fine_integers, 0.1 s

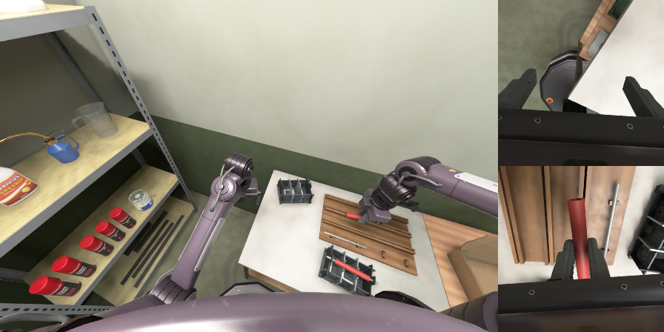R 375 -464 828, -1 0 -100, -96 30 1, 16. L 443 1 883, 0 0 -100, 0 -100 0, 110. Base. Camera 132 -9 1451, 65 -4 -76, -6 -100 0
37528,-46395,82842,18610,-25251,-44,1637,44336,75,88306,-31394,2,30,11000,0,0,0

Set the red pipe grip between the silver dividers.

41200,-42807,82928,19285,-24781,-18,1236,44355,90,88286,-31401,1,24,11000,-10,12,3
